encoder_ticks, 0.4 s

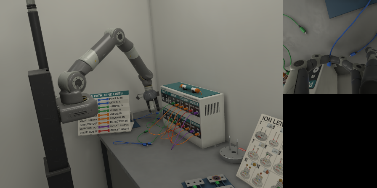R joints -21 52 5 92 -34 45 -34, 612 202 86, 5 -17 -98, 44 89 -12, 0, tips 0 -12 157, 30 112 166, 0 10 160, -30 112 167. Torso joints 960. Base. Camera -117 -1414 689, 36 90 -25, 91 -39 -11
1803,2639,2101,3098,1663,2564,1663,0,0,-12,157,30,112,166,0,10,160,-30,112,167,960,0,0,2048

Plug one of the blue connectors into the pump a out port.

1826,2612,2080,3186,1531,2566,1450,0,0,-10,156,30,112,167,0,4,157,-30,112,167,960,0,0,2048
